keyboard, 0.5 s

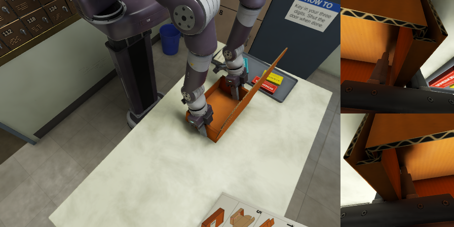R 140 696 321, 31 91 -28, 67 0 74, 17. L 311 689 508, 32 90 -29, 67 1 74, 35. Base. Camera 1519, -1 86 51, 100 1 0

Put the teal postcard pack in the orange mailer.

R> x7 L> a2 r85 w17 e4 l1 z7
